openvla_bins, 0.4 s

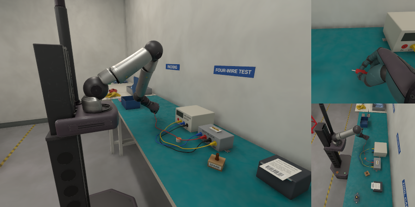R -15 64 1214, -6 61 79, 100 -1 8, 0, tips 15 37 124, 17 58 125, 6 45 63, -10 43 56, -22 41 51. Base. Camera 444, 1 -96 -27

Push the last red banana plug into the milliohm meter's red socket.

145 127 92 128 206 150 1 128 128 128 128 128 128 128 128 128 128 128 128 128 128 128 128 128 128
